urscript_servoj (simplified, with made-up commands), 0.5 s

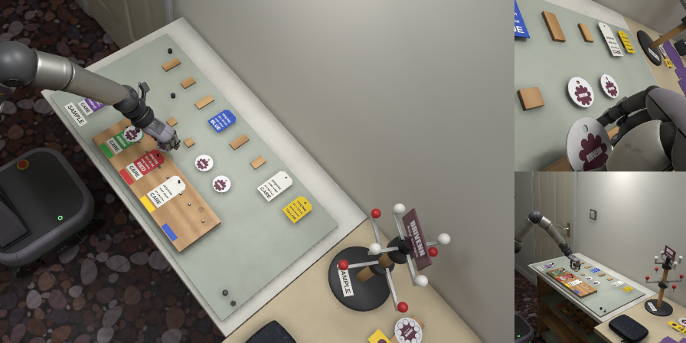R joints 158 24 -23 115 87 29 -67, 434 -428 89, 2 -2 -100, 44 -90 3, 34, tips 12 7 104, 12 70 105, 6 37 60, -8 34 53. Torso joints 706. Base. Camera 118 -1003 1314, 35 26 -90, 76 -63 11
servoj([2.7513, 0.4143, -0.3961, 1.9990, 1.5196, 0.5105, -1.1623])
rq_move(148)
set_thumb([0.012, 0.007, 0.104])
set_index([0.012, 0.070, 0.105])
set_middle([0.006, 0.037, 0.060])
set_ring([-0.008, 0.034, 0.053])
set_torso([0.706])
set_base([0.000, 0.000, 0.0000])

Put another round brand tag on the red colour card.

servoj([2.8179, 0.3075, -0.5351, 2.1759, 1.3463, 0.3883, -0.9657])
rq_move(158)
set_thumb([0.012, 0.008, 0.104])
set_index([0.012, 0.067, 0.105])
set_middle([0.006, 0.036, 0.060])
set_ring([-0.008, 0.034, 0.054])
